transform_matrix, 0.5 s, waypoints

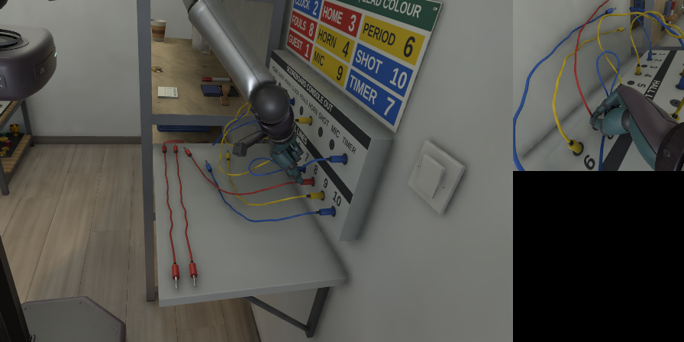R 698 -116 155, 63 -29 -72, -3 92 -40, 0, tips 18 39 125, 17 53 126, 6 44 69, -10 41 61, -22 40 55. Base. Camera 350 -807 607, 28 81 -51, 96 -25 13
matrix: -0.776 -0.027 0.631 0.698 -0.269 0.918 -0.292 -0.116 -0.571 -0.397 -0.719 0.155; gripper: 0.000; thumb: 0.018 0.039 0.125; index: 0.017 0.053 0.126; middle: 0.006 0.044 0.069; ring: -0.010 0.041 0.061; little: -0.022 0.040 0.055
base: 0.000 0.000 0.000

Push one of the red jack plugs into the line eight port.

matrix: -0.793 0.011 0.609 0.638 -0.202 0.938 -0.280 -0.132 -0.574 -0.345 -0.742 0.171; gripper: 0.015; thumb: 0.015 0.027 0.124; index: 0.014 0.069 0.125; middle: 0.006 0.044 0.074; ring: -0.010 0.041 0.065; little: -0.021 0.039 0.059
base: 0.001 0.000 0.000
